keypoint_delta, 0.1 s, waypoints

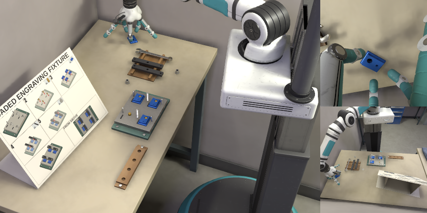R -120 1325 1830, 0 100 -1, 0 1 100, 58, tips 0 -37 146, 113 -36 130, 21 30 146, -21 30 146, -109 -35 133. Base. Camera 1364, 1 70 72, 100 -1 0

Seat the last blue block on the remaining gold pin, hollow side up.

R503509502498500504498500495t500501500i500500500m499499500r500500500l495498495 B500501500
